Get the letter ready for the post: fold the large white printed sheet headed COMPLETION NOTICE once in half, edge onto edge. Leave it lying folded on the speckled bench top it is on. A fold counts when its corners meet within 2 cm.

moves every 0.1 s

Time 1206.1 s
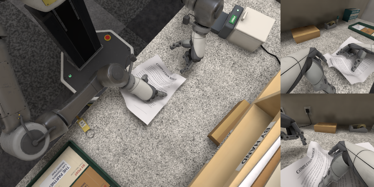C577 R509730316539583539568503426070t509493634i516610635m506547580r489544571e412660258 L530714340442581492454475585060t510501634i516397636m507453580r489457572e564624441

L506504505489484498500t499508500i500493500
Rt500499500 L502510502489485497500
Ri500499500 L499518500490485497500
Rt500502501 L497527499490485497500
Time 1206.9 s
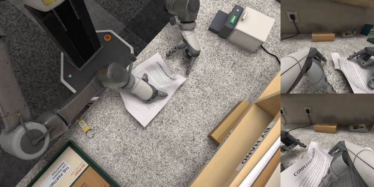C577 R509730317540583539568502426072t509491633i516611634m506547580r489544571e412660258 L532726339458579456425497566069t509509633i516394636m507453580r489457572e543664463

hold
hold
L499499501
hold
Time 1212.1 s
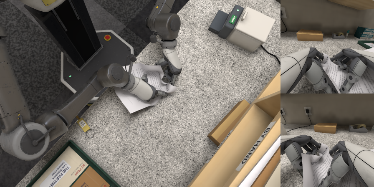C577 R509730316540583539568502426071t509491633i516610635m506547581r489544571e412660258 L513727320454574452425497566071t509509633i516390635m507453580r489457572e536680447

Rm500500499 Li500499500
hold
L500499501
L502501504
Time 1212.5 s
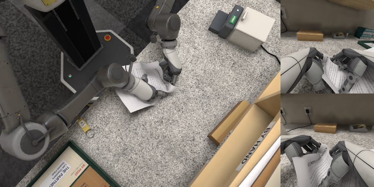C577 R509730316540583539568502426071t509491633i516610635m506547580r489544571e412660258 L513727320454574452425497566071t509509633i516390635m507453580r489457572e536680447

L505502506
Rm500500501 L506503508
Rt500501500 L507502509
L508501510
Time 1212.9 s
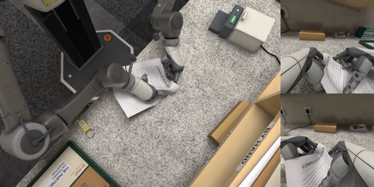C577 R509730316540583539568502426071t509491633i516610635m506547581r489544571e412660258 L516728324454574452425497566071t509509633i516389635m507453580r489457572e536679450

L509500510
L510500511
L511500512501500499500e506490508
L512499513e507488509
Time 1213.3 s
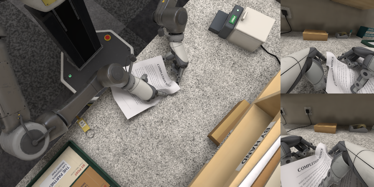C577 R509730316540583539568502426071t509491633i516610635m506547581r489544571e412660258 L521729328454575452425497566071t509509633i516389635m507453580r489457572e537676455

L513498514e507488510
L514499515501499499500e506488512
L515498516
L515498517501500499500
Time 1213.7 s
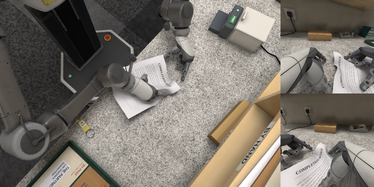C577 R509730316540583539568502426071t509492633i516610635m506547581r489544571e412660258 L527728335456576453425497566071t509509633i516389635m507453580r489457572e539671460

L514498516
L508498509
hold
hold
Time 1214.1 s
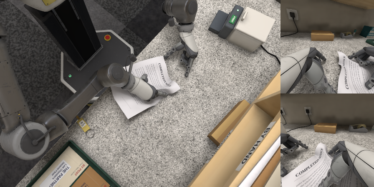C577 R509730316540583539568502426071t509492633i516610635m506547581r489544571e412660258 L531728338456576453425497566071t509509633i516389635m507453580r489457572e540668464

hold
hold
hold
hold
